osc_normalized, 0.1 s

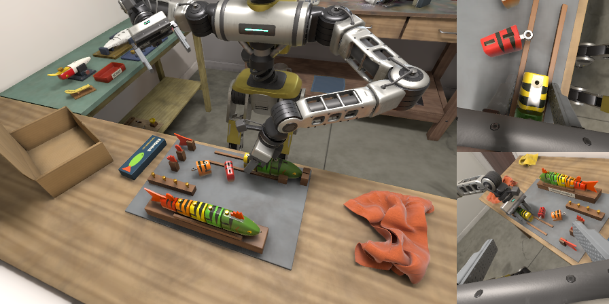R 331 -195 284, 47 71 -52, 74 -64 -22, 110. L 434 76 33, 0 -41 -91, -100 2 -1, 47. Base. Camera 899 217 595, -63 -29 -72, -34 94 -7

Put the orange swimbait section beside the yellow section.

[0.000, 0.000, 0.000, 0.000, 0.000, 0.000, -1.00, 0.000, 0.000, 0.016, 0.000, 0.000, 0.000, 0.15, 0.000, 0.000, 0.000]
